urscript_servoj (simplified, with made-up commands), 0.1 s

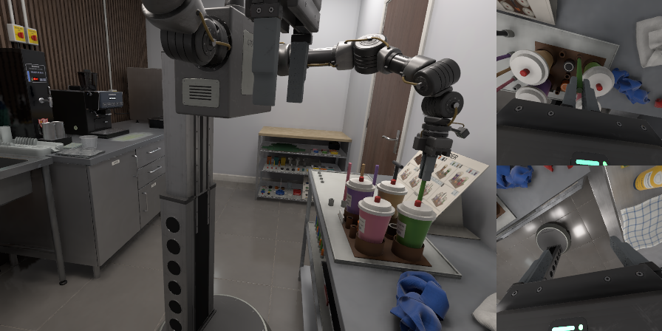R joints -9 124 11 117 -73 30 128, 371 -512 461, 0 0 -100, 0 -100 0, 110. L joints 97 -3 -127 51 -63 28 -17, 652 97 241, 0 0 -100, 25 -97 0, 11. Torso joints 903. Base. Camera 462 -822 463, -37 89 -27, 92 39 5
right: servoj([-0.1586, 2.1729, 0.1903, 2.0381, -1.2743, 0.5222, 2.2258])
right: rq_move(0)
left: servoj([1.6905, -0.0554, -2.2207, 0.8846, -1.1060, 0.4960, -0.2942])
left: rq_move(230)
set_torso([0.903])
set_base([0.000, 0.000, 0.0000])

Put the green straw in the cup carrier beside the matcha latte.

left: servoj([1.6870, -0.0561, -2.2220, 0.8820, -1.1041, 0.4951, -0.2946])
left: rq_move(238)
set_base([0.000, 0.000, 0.0003])
